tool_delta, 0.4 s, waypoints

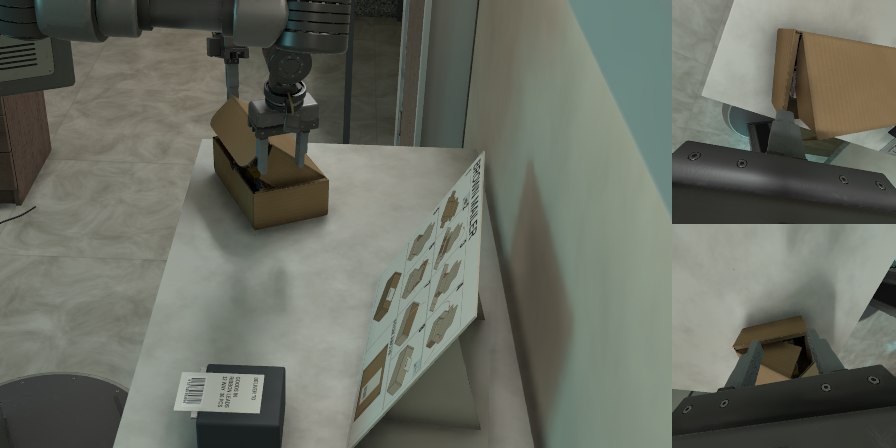R -71 859 1525, -5 100 8, -91 -1 -41, 58. L -177 865 1797, 5 93 -35, 29 -35 -89, 0. Base. Camera 1010, 2 54 84, 100 -3 0

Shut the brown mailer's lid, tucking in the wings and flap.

R502515495528494497524 L488498499453523523526 B500500500
